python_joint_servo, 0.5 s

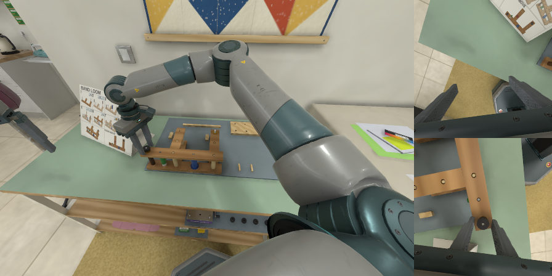R joints 104 13 -106 90 -76 78 36, 609 5 140, 0 0 -100, -62 78 0, 42. L joints 107 49 -95 91 102 -98 43, 632 337 251, 0 0 -100, 0 -100 0, 128. Torso joints 653. Base. Head -28 43. Camera 126 -38 583, 64 -34 -69, -47 -88 0
right.servo_j([1.818, 0.227, -1.845, 1.576, -1.327, 1.357, 0.620])
right.gripper.move(0.042)
left.servo_j([1.873, 0.849, -1.651, 1.594, 1.774, -1.712, 0.752])
left.gripper.move(0.128)
torso.move(0.653)
base.move(0.000, 0.000, 0.000)
head.move(-0.488, 0.756)

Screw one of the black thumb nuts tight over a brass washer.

right.servo_j([1.757, 0.239, -1.755, 1.574, -1.391, 1.434, -0.619])
left.servo_j([1.874, 0.848, -1.651, 1.593, 1.775, -1.714, 0.752])
torso.move(0.652)
